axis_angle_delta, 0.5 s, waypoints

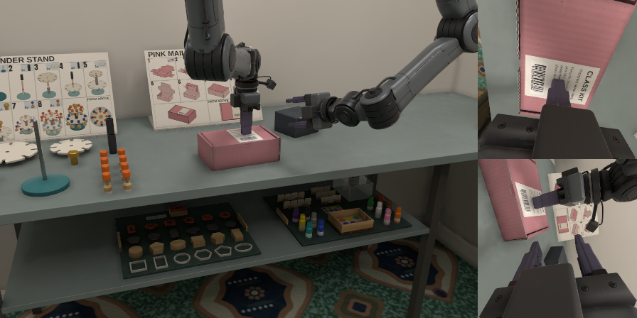R 270 -118 166, 93 24 -27, 28 -1 96, 57. L 388 -28 89, 0 0 -100, 100 -4 0, 0. Base. Camera -782 527 522, 84 -38 -38, -41 -91 1

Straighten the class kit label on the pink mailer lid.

right position: 0.2 0.0 0.1; rotation: 0.22 -0.97 0.00 0.5; gripper: 9.4
left position: -0.7 0.2 0.9; rotation: 0.88 0.37 0.29 0.1; gripper: 0.0
base: 0.0 0.0 0.0
